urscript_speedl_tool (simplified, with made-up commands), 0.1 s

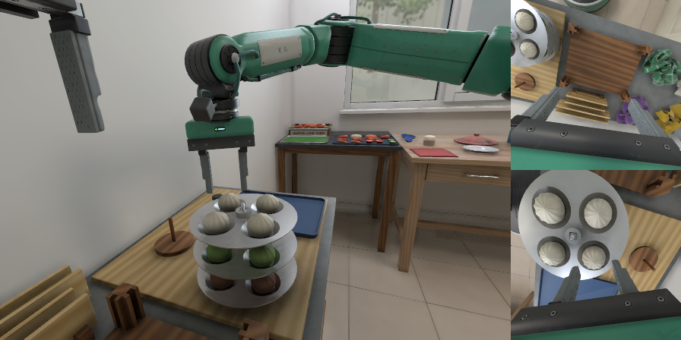R -62 159 411, 1 100 0, -100 1 -9, 52. L -157 12 144, 0 100 0, -27 0 -96, 110. Base. Camera 1164, -2 31 95, 100 5 0

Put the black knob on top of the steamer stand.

right: speedl(in_tool([-0.202, 0.030, 0.046, -0.01, 0.08, -0.36]), a=5)
right: rq_move(141)
left: speedl(in_tool([0.000, 0.000, 0.000, 0.00, 0.00, 0.00]), a=5)
left: rq_move(0)
set_base([0.000, 0.000, 0.00])
